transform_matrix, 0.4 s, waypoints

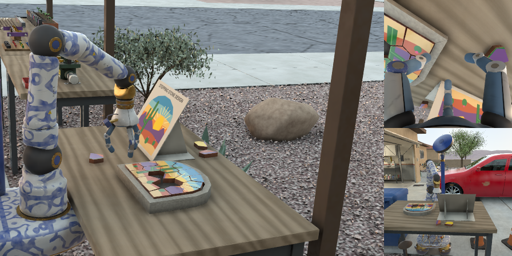R 355 124 78, 3 -1 -100, -5 100 -1, 74, tips 0 -45 146, 39 23 146, -39 23 146. Base. Camera -183 -1535 709, 41 86 -30, 91 -41 6
matrix: -0.999 -0.046 0.029 0.355 -0.046 0.999 -0.007 0.124 -0.029 -0.008 -1.000 0.078; gripper: 0.074; thumb: 0.000 -0.045 0.146; index: 0.039 0.023 0.146; middle: -0.039 0.023 0.146
base: 0.000 0.000 0.000

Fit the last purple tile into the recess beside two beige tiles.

matrix: -0.964 -0.267 -0.002 0.288 -0.267 0.964 -0.008 0.240 0.004 -0.007 -1.000 0.064; gripper: 0.075; thumb: 0.000 -0.046 0.146; middle: -0.040 0.023 0.146
